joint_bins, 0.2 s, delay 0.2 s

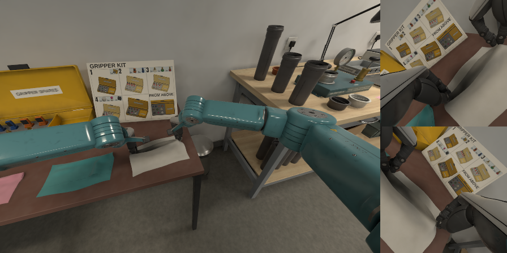R joints 84 27 -83 88 48 -65 53, 610 -81 53, -1 0 -100, 97 25 -1, 0, tips 13 42 124, 22 50 125, 5 51 125. L joints 96 28 -102 98 47 -70 84, 581 102 53, 0 0 -100, -100 -4 0, 0, tips 15 -40 125, 21 -50 126, 5 -48 124. Torso joints 256. Base. Head -14 41. Camera 171 -21 498, 73 -19 -66, -25 -97 0

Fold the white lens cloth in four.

133 129 130 134 131 117 131 0 128 128 128 128 128 128 128 128 128 134 130 130 131 137 125 123 0 128 128 128 128 128 128 128 128 128 128 128 128 128 128 128
